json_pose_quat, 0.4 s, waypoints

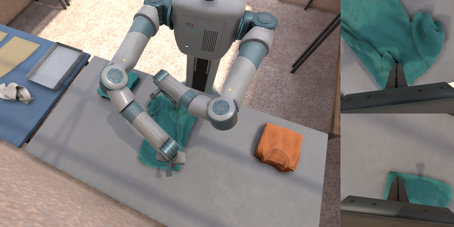R 683 31 21, 9 8 -99, 17 -98 -6, 2. L 356 -59 37, -2 24 -97, -49 -85 -20, 3. Base. Camera 793 110 979, -37 -18 -91, -32 95 -6
{"right": {"position": [0.683, 0.031, 0.021], "rotation": [0.035, -0.995, -0.081, -0.050], "gripper": 0.002}, "left": {"position": [0.356, -0.059, 0.037], "rotation": [0.115, -0.960, 0.251, 0.039], "gripper": 0.003}, "base": [0.000, 0.000, 0.000]}

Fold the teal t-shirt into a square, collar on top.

{"right": {"position": [0.684, 0.037, 0.037], "rotation": [0.032, -0.995, -0.081, -0.049], "gripper": 0.000}, "left": {"position": [0.356, -0.060, 0.037], "rotation": [0.115, -0.960, 0.252, 0.039], "gripper": 0.000}}
